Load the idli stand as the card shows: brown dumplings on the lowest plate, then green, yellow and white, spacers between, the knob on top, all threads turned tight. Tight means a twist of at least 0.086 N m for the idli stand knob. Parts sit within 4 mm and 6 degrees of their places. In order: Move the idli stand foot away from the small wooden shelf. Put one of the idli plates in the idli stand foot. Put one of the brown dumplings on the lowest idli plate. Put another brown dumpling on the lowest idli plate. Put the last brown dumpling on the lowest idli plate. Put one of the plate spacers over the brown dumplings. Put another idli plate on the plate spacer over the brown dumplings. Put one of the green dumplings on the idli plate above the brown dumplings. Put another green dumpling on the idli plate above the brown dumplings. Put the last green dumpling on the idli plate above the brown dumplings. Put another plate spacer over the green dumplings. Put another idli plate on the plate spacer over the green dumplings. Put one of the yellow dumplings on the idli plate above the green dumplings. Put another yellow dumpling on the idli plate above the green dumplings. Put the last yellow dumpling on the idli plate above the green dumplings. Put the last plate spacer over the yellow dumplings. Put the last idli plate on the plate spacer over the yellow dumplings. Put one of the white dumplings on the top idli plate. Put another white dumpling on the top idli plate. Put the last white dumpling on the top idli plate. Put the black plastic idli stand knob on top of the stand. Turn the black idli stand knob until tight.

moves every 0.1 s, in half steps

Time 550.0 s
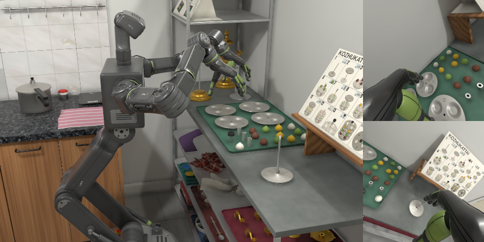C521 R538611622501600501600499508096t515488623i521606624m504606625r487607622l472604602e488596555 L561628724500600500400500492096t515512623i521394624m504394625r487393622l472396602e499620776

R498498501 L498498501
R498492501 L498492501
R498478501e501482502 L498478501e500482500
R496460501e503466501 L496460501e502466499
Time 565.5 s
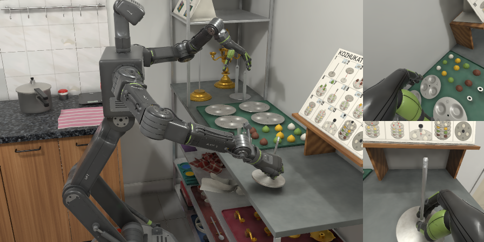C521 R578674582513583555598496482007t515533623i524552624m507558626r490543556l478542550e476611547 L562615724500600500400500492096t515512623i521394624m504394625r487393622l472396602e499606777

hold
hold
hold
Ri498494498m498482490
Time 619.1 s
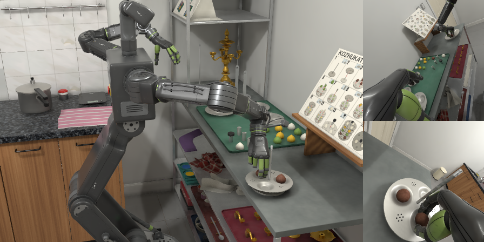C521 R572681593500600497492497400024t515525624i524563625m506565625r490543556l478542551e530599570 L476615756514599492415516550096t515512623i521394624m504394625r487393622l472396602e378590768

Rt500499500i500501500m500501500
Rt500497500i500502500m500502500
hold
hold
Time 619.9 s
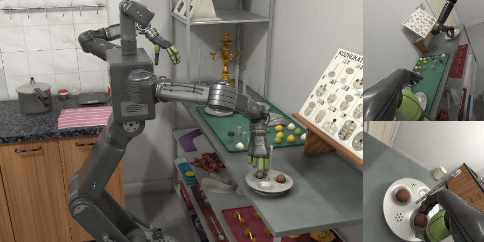C521 R572680593500600497492497400034t515521624i524570625m506570625r490541557l478541552e530599570 L476615756514599492415516550096t515512623i521394624m504394625r487393622l472396602e378590768

R500488500i500504500m500503500l501499503
Rl501498504
Rm500501500r500500502l501498503
Rr500500502
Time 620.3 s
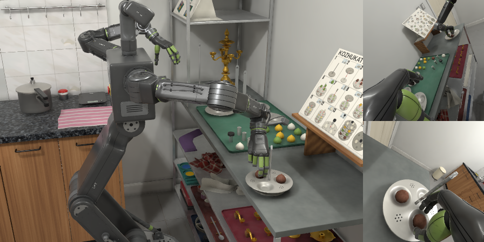C521 R572679593500600497491497400039t515519624i524574626m506573625r490540562l479539556e530599569 L476615756514599492415516550096t515512623i521394624m504394625r487393622l472396602e378590768

Rr500500502l500500502
R499496498r500500502
R499480498r500500502
R499462503500498500500t500496500i500505500m500505500r500500502l500500501
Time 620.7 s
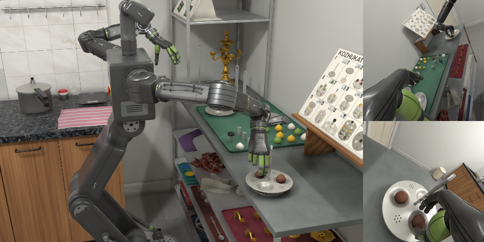C521 R572676593500600497492497400040t515519624i524574626m506574625r490540565l479539558e530598569 L476615756514599492415516550096t515512623i521394624m504394625r487393622l472396602e378590768

R499450524500492500500
R501452551500486500500e508472521
R501468579500478500500i500501500e522482545
R501490598500474500500e528492560
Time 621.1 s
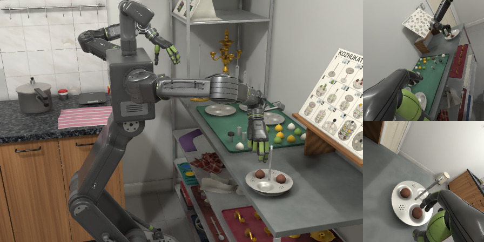C521 R572668606500600497504497400048t515516624i524578625m506579625r490540566l478538559e531593573 L476615756514599492415516550096t515512623i521394624m504394625r487393622l472396602e378589768

R503500606500470500500e529500570
R503500606500470500500e526502573
R502500604500470500500e522502573
R501500603502470499500e518502574
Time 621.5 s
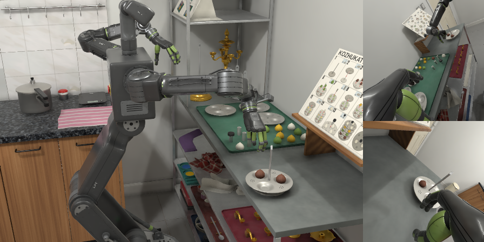C521 R573669629501600496526496404048t515515624i524578625m506579625r490540566l478538559e537593589 L476615756514599492415516550096t515512623i521394624m504394625r487393622l472396602e378589767

R504502604502470499500e513500579
R507502602503468501500
R513502600500466500500
R519504598500464500500
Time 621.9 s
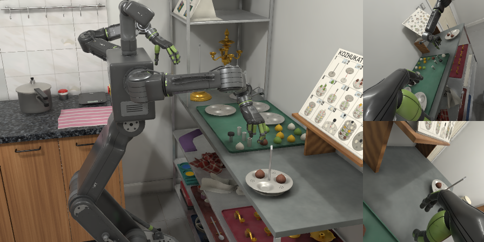C521 R575670651501600496549496413048t515515624i524578626m506579625r490540566l478538559e539595606 L476615756514599492415516550096t515512623i521394624m504394625r487393622l472396602e378590768

R526508595502466499500
R535510591502470499500e494514578
R543512582502472499500
R545512573502474499500
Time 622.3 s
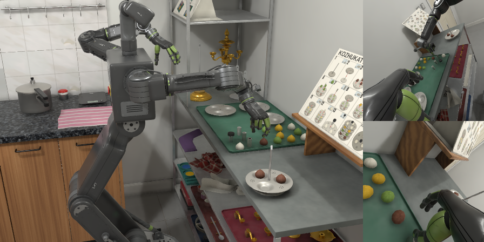C521 R583672671501600497567497426048t515515624i524578625m506579625r490540566l478538559e538598623 L476615756514599492415516550096t515512623i521394624m504394625r487393622l472396602e378590768

R541510551501480497500
R531508529501486497500
R517504511
R504500500502498499500
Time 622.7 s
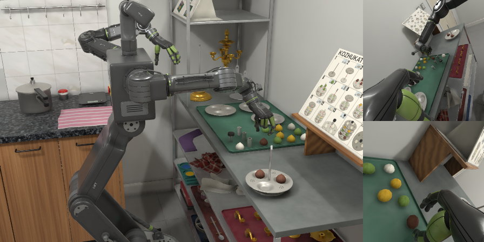C521 R589674677502600498573497432048t515515624i524578626m506579625r490540566l478538559e537602630 L476615756514599492415516550096t515512623i521394624m504394625r487393622l472396602e378590768

hold
hold
R500510496
R502522495
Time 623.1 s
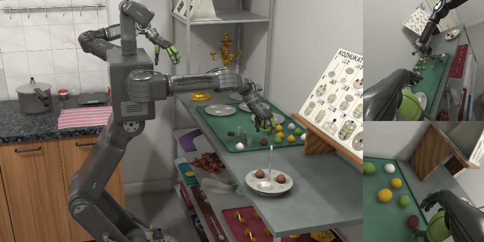C521 R589675677502600498573497432048t515515624i524578625m506579625r490540566l478538559e537603630 L476615756514599492415516550096t515512623i521394624m504394625r487393622l472396602e378590768

R503536497
R503540497
R499538496500498500500
R499526496t500505500i500495500m500495500
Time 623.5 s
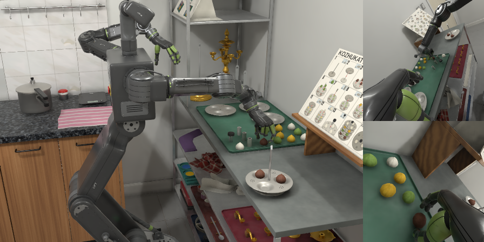C521 R590684677502600498574497432048t515516624i524578626m506579625r490540566l478538559e536608631 L476615756514599492415516550096t515512623i521394624m504394625r487393622l472396602e378590768

R499514498
R499506498t500505500i500495500m500495500
R497502499t500504500i500494500m500495500
R497502499t500504500i500495500m500495500e498510501
